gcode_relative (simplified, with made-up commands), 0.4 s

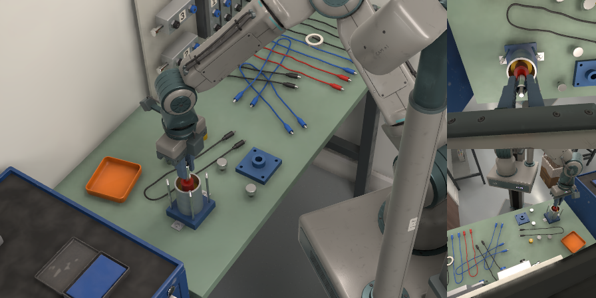R 341 404 145, -1 0 -100, 58 -81 0, 15. Base. Camera -678 629 1336, 65 -20 -74, -34 -94 -5

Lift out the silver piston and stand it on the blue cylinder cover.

G91 G1 X0.7 Y-1.8 Z87.5 A-0.1 B0.0 C0.1 S0.3
